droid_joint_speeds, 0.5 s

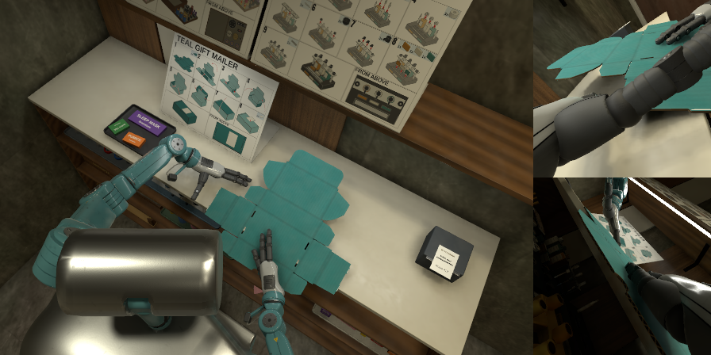R joints 6 19 -50 90 -90 -20 87, 430 -24 740, 69 15 -71, 52 58 63, 30, tips 55 105 74, 27 145 95, 4 154 101. L joints 41 33 -29 57 90 -66 -69, 538 262 781, -3 -23 -97, -51 84 -18, 96, tips 122 0 32, 27 -143 97, 4 -153 102. Torso joints 312. Base. Camera 17 -193 1945, 47 25 -85, 53 -84 5

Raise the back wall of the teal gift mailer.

[0.07, 0.01, -0.11, -0.11, -0.35, -0.14, 0.35, 0.70, 0.001, -0.002, 0.001, 0.000, -0.001, 0.002, -0.001, -0.001, 0.002, 0.24, -0.29, -0.07, -0.47, 0.00, -0.12, -0.32, 0.00, 0.000, 0.000, 0.000, 0.000, 0.000, 0.000, 0.000, 0.000, 0.000, 0.000, 0.000, 0.000, 0.000]
